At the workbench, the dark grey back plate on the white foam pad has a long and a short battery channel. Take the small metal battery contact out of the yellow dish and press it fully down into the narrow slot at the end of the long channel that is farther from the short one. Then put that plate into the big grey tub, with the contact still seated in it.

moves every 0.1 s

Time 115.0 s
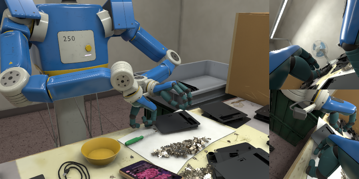C519 R502600435489599495589512543009t518530606i518564608m506543574e406558426 L541582445560556443452582531001t516460622i521447623m504442624e541566553

L505499509500493503500t499503502i500495502m500500501
L502499506500495502500t499507503i500496502
Lt500508503i501494502
hold
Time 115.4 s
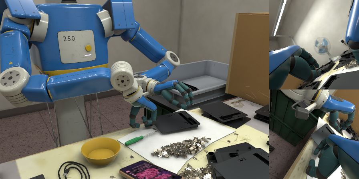C519 R502600435489599495589512544009t518530606i518564608m506543574e406558426 L542582447562558447448581528009t515465624i521441625m504441625e540568553

hold
R502498502
R505498503 Lt500501500
R508499504
R508499504
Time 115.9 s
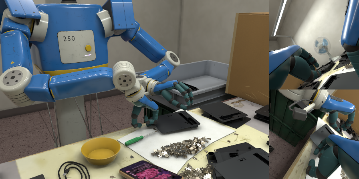C519 R504600436489599495589512543009t518530606i518564608m506543574e408557426 L542582447562558447448581528010t515466624i521440625m504441625e540568553

R508499504
R507498503
R507498504
R507498504
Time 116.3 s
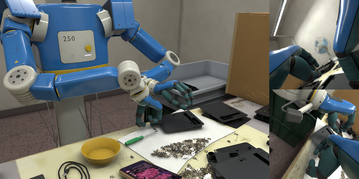C519 R507600437489599495589512544009t518530606i518564608m506543574e411557427 L542582447562558447448581528010t515466624i521440625m504441625e540568553

R507499504
R507499504
R508499503
R507498502
